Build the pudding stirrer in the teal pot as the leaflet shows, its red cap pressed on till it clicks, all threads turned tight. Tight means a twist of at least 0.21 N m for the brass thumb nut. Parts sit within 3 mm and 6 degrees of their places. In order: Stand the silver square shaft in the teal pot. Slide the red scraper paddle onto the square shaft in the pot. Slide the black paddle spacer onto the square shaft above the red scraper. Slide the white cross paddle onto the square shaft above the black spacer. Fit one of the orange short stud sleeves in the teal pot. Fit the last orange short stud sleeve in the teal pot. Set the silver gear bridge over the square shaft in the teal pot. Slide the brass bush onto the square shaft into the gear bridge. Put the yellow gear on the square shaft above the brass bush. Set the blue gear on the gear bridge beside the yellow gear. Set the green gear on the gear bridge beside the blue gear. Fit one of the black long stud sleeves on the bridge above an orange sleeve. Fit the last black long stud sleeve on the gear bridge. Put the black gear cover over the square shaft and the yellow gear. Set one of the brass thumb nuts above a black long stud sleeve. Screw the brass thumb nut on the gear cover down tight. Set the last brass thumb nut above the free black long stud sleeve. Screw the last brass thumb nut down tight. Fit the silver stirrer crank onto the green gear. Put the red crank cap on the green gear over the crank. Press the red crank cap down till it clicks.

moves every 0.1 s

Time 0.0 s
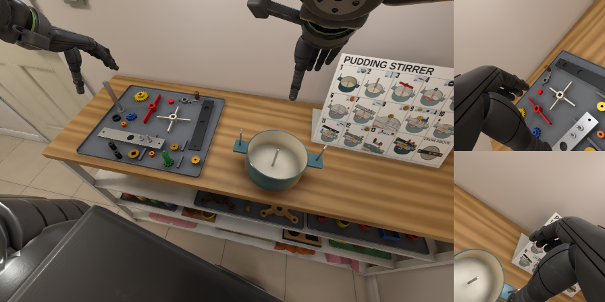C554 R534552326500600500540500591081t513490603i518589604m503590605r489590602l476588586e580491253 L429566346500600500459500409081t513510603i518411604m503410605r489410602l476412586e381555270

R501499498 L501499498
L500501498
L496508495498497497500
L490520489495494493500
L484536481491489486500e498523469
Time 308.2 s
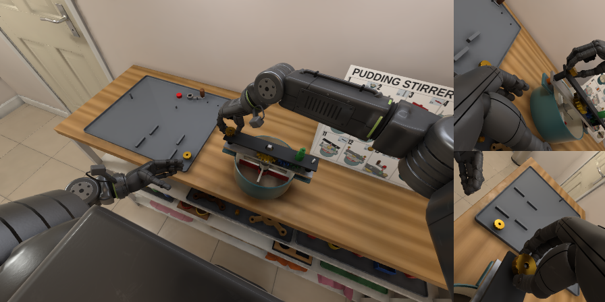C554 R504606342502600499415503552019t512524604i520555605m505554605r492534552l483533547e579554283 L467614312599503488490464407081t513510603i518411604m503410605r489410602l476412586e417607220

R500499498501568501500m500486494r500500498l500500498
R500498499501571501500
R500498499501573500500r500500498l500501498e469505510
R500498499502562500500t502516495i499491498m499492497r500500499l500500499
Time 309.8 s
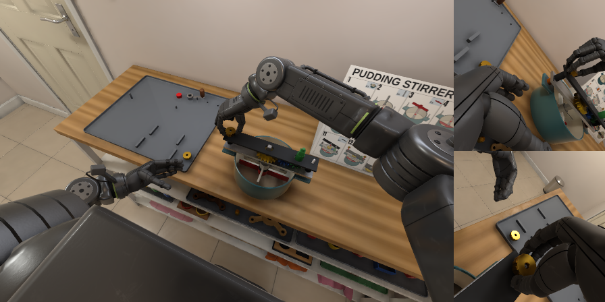C554 R504606342501600499400501504023t513521605i520557606m505556606r492534555l482532550e572560285 L467615311599503488490464407081t513510603i518411604m503410605r489410602l476412586e418607219

Rt501522492i499489496m500492496r500500498l500500498
R501499498501509500500t502529489i498487496m500490495
R500499498500532500500t503530488i498486496m500489495r500500497l501500498
R500498498500553500500l501500498
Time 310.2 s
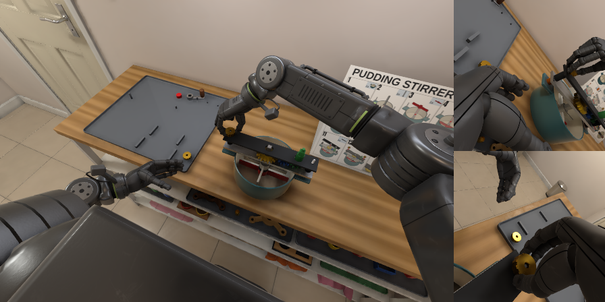C554 R504606342501600499401501511019t512524604i520555605m505555605r492533553l482532548e573560284 L467615311599503488490464407081t513510603i518411604m503410605r489410602l476412586e417607219

R500498498500564500500t504526490i498487496m500490496r500500498
R500499498500566501500t504528488i498486495m499489495r500500498l500500498e517483495
R500499498500568501500r500500498l500500498
R500498499501570501500t505528488r500500498
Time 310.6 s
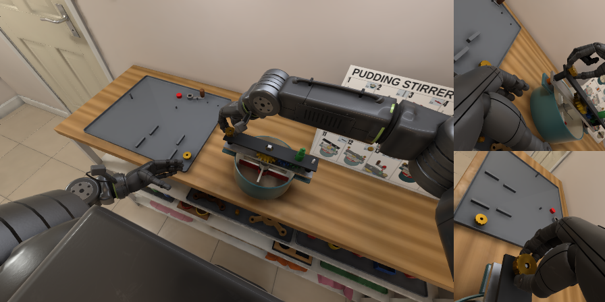C554 R504606342501600497437502577019t511524604i520556605m504555605r492533551l483533546e580553283 L467615312599503488490464407081t513510603i518411604m503410605r489410602l476412586e417607220

R500498500501572500500i498485495r500500498l500501498
R500498500502568500500
R501498500502548499500
Rr500501499l500501499
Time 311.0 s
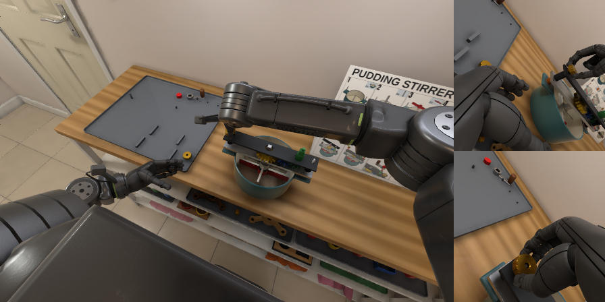C554 R504606342499600499508501600019t511524604i520556605m504555605r492533549l482534544e571553286 L467615312599503488490464407081t513510603i518411604m503410605r489410602l476412586e418607220

R501498500
hold
hold
R501497499500499500500t504521493i499490497m501492497r500501499l500501500
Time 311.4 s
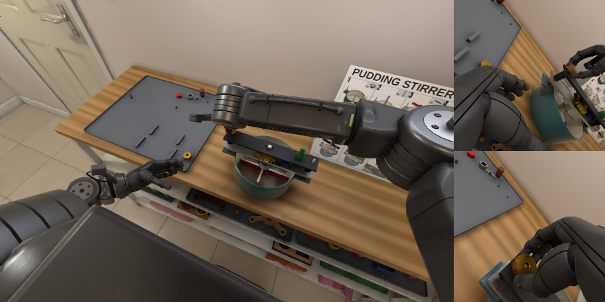C554 R504606342499600500515500599019t511524604i520555605m504555605r492534548l482534543e570553286 L467615312599503488490464407081t513510603i518411604m503410605r489410602l476412586e418607220

R500497499500495500500t501506498i500497499m500498499r500501500l500501500
R500497499499475500500t500499500i500501500m500501500r500499500l500499500
R500497499499453500500t500499500i500501500m499501500r500499501l500499500e528498492
R500498498500436500500t500499500i500502500m500502500
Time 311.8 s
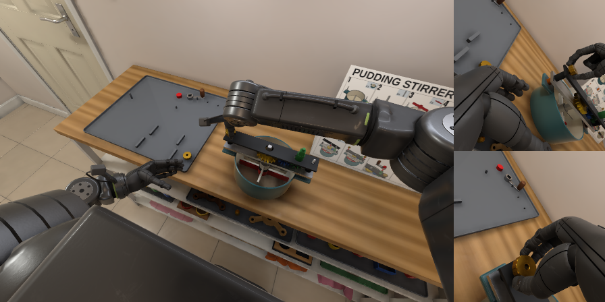C554 R504606342500600498481502598024t512521605i520557605m504557605r492534548l482534543e574553285 L467614311599503488490464407081t513510603i518411604m503410605r489410602l476412586e418606219

R501498498500430501500t500499500i500502500m500502500
R501498499501430501500t500493500i500506500m500506500r500500501l500500501
R501498500501431502500t501503500i500498500m502501500r499500507l501499507
R500499500501431502500t501506500i500495500m501500500
